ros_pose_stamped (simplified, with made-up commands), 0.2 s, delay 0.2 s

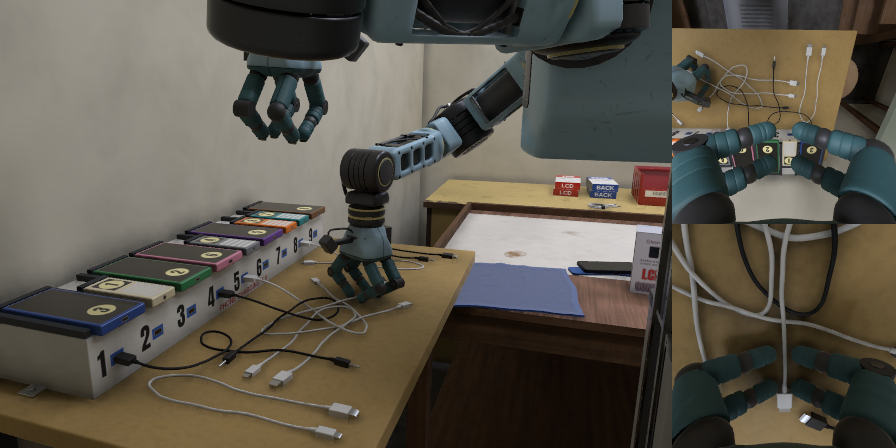R 363 -66 843, 1 3 -100, 88 -48 0, 12, tips 19 -14 109, 19 14 109, -19 15 109, -19 -14 109. L 373 196 1128, 7 0 -100, -1 100 0, 13, tips 19 15 109, 19 -15 109, -19 -14 109, -19 15 109. Base. Camera 79 779 1199, 36 -90 -24, -93 -37 -1
right_pose: {position: {x: 0.3633, y: -0.0657, z: 0.8430}, orientation: {x: -0.859, y: -0.511, z: -0.012, w: 0.009}}
right_gripper: {position: 0.0123}
right_thumb: {thumb_x: 0.0186, thumb_y: -0.0143, thumb_z: 0.1094}
right_index: {index_x: 0.0186, index_y: 0.0142, index_z: 0.1089}
right_middle: {middle_x: -0.0186, middle_y: 0.0145, middle_z: 0.1088}
right_ring: {ring_x: -0.0186, ring_y: -0.0143, ring_z: 0.1088}
left_pose: {position: {x: 0.3731, y: 0.1964, z: 1.1276}, orientation: {x: -0.005, y: 0.999, z: -0.001, w: 0.035}}
left_gripper: {position: 0.0129}
left_thumb: {thumb_x: 0.0186, thumb_y: 0.0146, thumb_z: 0.1092}
left_index: {index_x: 0.0186, index_y: -0.0145, index_z: 0.1092}
left_middle: {middle_x: -0.0186, middle_y: -0.0143, middle_z: 0.1089}
left_ring: {ring_x: -0.0186, ring_y: 0.0147, ring_z: 0.1088}
base: {forward: 0.0000, left: 0.0000, turn_left: 0.000}

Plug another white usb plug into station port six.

right_pose: {position: {x: 0.3632, y: -0.0655, z: 0.8413}, orientation: {x: -0.859, y: -0.511, z: -0.013, w: 0.009}}
right_gripper: {position: 0.0020}
right_thumb: {thumb_x: 0.0186, thumb_y: -0.0093, thumb_z: 0.1094}
right_index: {index_x: 0.0186, index_y: 0.0092, index_z: 0.1089}
right_middle: {middle_x: -0.0186, middle_y: 0.0104, middle_z: 0.1095}
right_ring: {ring_x: -0.0186, ring_y: -0.0102, ring_z: 0.1095}
left_pose: {position: {x: 0.3731, y: 0.1964, z: 1.1275}, orientation: {x: -0.005, y: 0.999, z: -0.001, w: 0.035}}
left_gripper: {position: 0.0130}
left_thumb: {thumb_x: 0.0186, thumb_y: 0.0145, thumb_z: 0.1093}
left_index: {index_x: 0.0186, index_y: -0.0144, index_z: 0.1093}
left_middle: {middle_x: -0.0186, middle_y: -0.0142, middle_z: 0.1090}
left_ring: {ring_x: -0.0186, ring_y: 0.0156, ring_z: 0.1089}
base: {forward: 0.0001, left: 0.0000, turn_left: 0.000}
